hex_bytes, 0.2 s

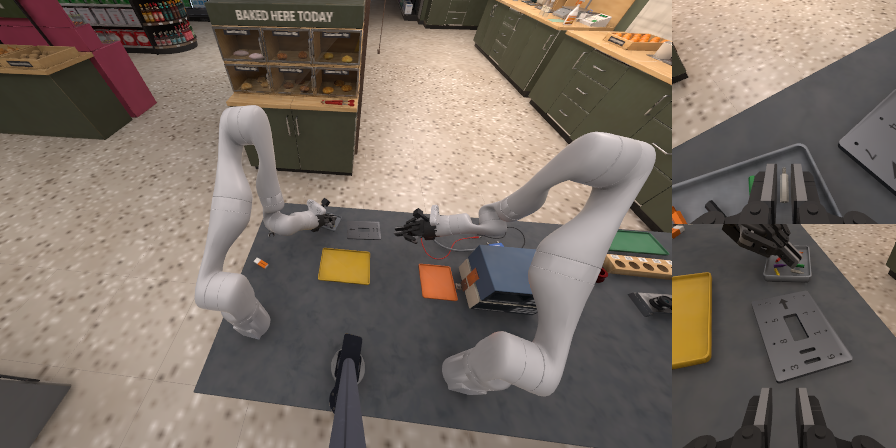R 264 733 544, -77 57 28, 34 0 94, 16. L -21 780 656, 55 59 59, 73 0 -69, 9. Camera 820, 0 78 62, 100 0 0

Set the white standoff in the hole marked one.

800800800800800800CF87BE80683980A8107DFE2D
